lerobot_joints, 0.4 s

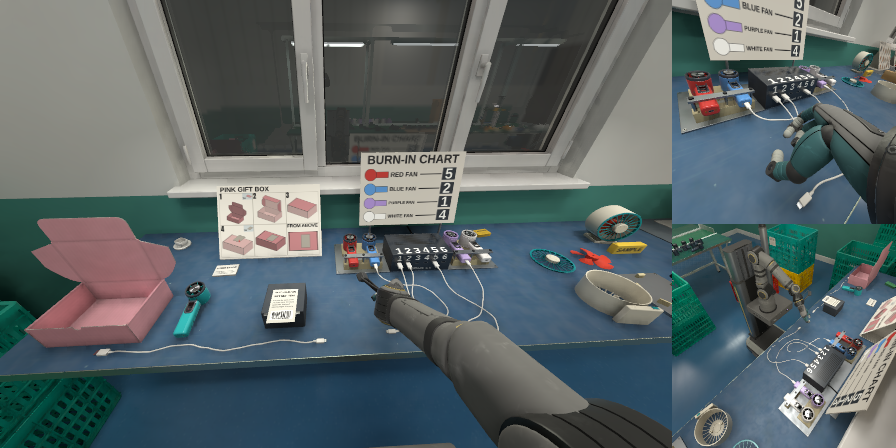R joints -18 -11 -11 137 106 -23 -42, 470 5 103, 48 30 -83, 55 -83 2, 12, tips 14 22 91, 14 57 91, 5 36 62. Torso joints 363. Base. Camera 29 155 617, 85 -4 -53, -4 -100 0
{"j1.pos": -18.2, "j2.pos": -10.7, "j3.pos": -10.6, "j4.pos": 137.1, "j5.pos": 106.1, "j6.pos": -23.4, "j7.pos": -42.2, "grip.pos": 15, "thumb_x.pos": 14.1, "thumb_y.pos": 21.8, "thumb_z.pos": 90.5, "index_x.pos": 14.3, "index_y.pos": 57.2, "index_z.pos": 91.1, "middle_x.pos": 5.5, "middle_y.pos": 36.3, "middle_z.pos": 62.0, "t1.pos": 363.0, "forward.pos": 0.0, "left.pos": 0.0, "turn_left.pos": 0.0}

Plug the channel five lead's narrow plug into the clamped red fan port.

{"j1.pos": -41.9, "j2.pos": -20.8, "j3.pos": -51.2, "j4.pos": 138.9, "j5.pos": 127.5, "j6.pos": -7.5, "j7.pos": -95.9, "grip.pos": 16, "thumb_x.pos": 14.3, "thumb_y.pos": 21.9, "thumb_z.pos": 90.5, "index_x.pos": 13.9, "index_y.pos": 57.3, "index_z.pos": 91.1, "middle_x.pos": 5.5, "middle_y.pos": 36.3, "middle_z.pos": 62.1, "t1.pos": 363.0, "forward.pos": 0.0, "left.pos": 0.0, "turn_left.pos": 0.0}
